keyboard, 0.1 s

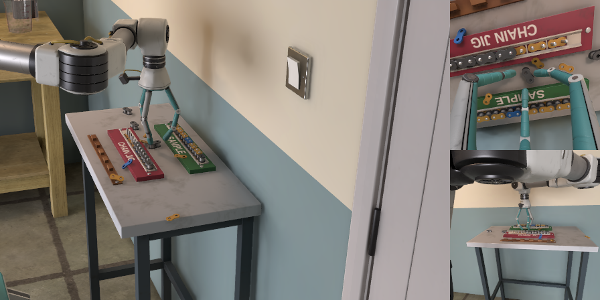R -172 722 1719, 0 100 -1, 34 1 94, 41, tips 0 -27 199, 23 13 199, -23 14 200. Base. Camera 756, 1 40 92, 100 -3 0

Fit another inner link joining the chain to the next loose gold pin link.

> d1 f3 w1 x6 thumb 0 5 0 index -4 -2 0 middle 5 -3 0
